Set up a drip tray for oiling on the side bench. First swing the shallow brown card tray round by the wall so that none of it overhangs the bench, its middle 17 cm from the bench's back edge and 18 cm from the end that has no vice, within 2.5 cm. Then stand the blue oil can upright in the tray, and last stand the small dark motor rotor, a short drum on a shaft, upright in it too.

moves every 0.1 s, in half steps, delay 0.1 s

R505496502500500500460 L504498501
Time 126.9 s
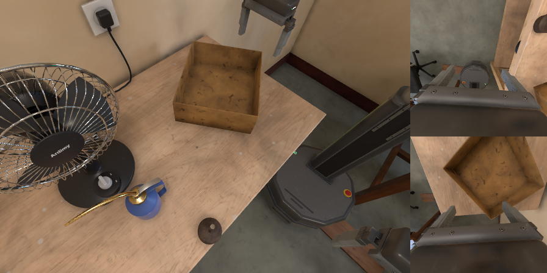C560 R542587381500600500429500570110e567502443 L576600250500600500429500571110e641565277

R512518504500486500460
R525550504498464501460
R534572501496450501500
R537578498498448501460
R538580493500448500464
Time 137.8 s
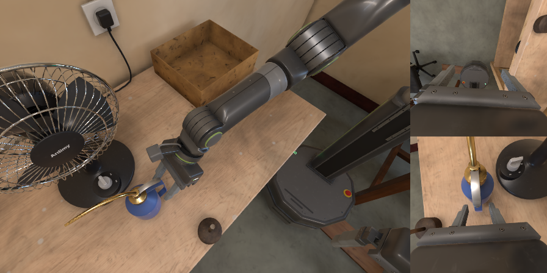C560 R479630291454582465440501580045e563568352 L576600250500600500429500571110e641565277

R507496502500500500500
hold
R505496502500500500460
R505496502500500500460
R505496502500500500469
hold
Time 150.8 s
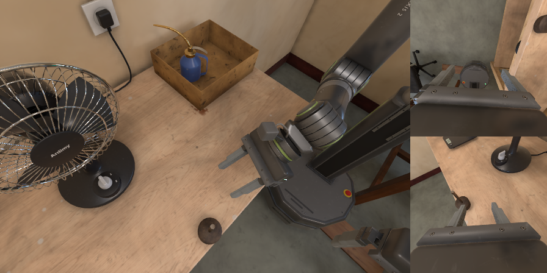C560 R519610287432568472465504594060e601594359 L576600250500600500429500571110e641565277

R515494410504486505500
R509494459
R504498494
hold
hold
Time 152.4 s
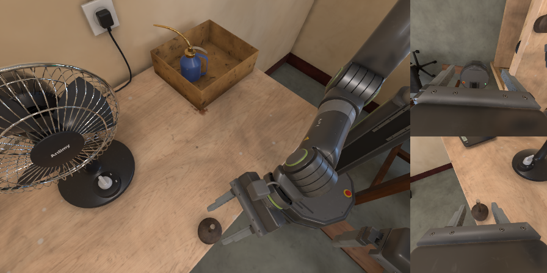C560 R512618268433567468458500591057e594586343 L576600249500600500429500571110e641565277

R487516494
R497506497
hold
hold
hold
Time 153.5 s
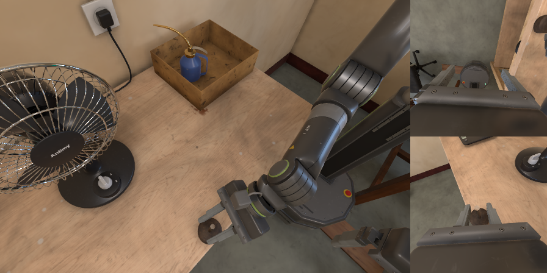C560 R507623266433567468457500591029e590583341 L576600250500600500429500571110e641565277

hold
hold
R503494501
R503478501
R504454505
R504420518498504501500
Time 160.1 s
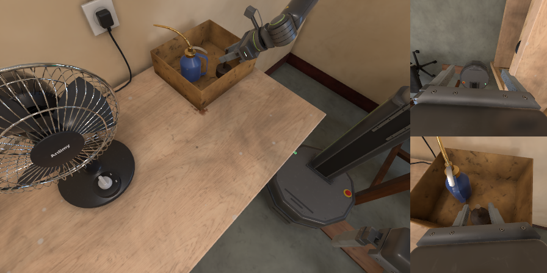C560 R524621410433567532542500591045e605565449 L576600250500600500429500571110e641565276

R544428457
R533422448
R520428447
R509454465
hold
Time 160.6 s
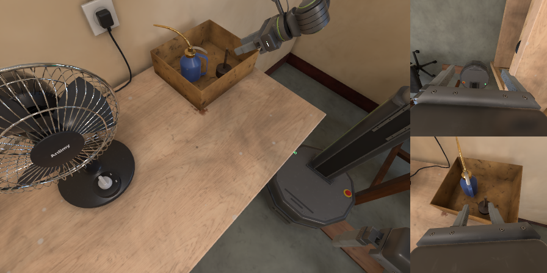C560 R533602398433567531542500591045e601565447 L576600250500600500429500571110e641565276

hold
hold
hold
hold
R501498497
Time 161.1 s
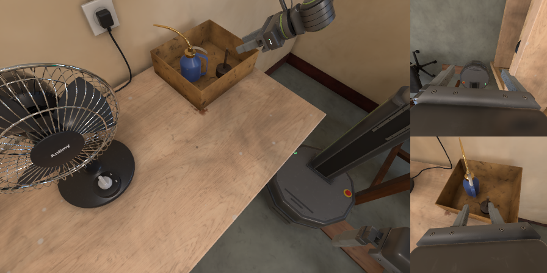C560 R533601397433567532543500591045e600565447 L576600250500600500429500571110e641565277

R501500497
hold
hold
hold
hold
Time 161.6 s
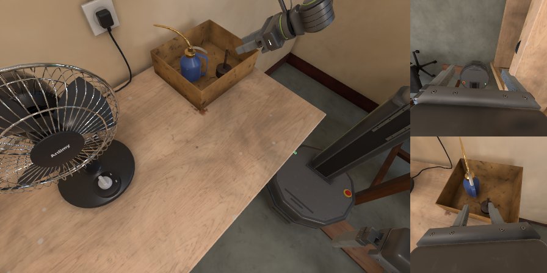C560 R533601397433567532543500591045e600566446 L576600250500600500429500571110e641565276

hold
hold
hold
hold
hold
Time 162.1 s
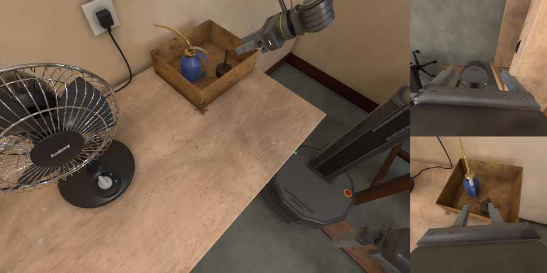C560 R533601397433567532543500591045e600566446 L576600250500600500429500571110e641565276

done
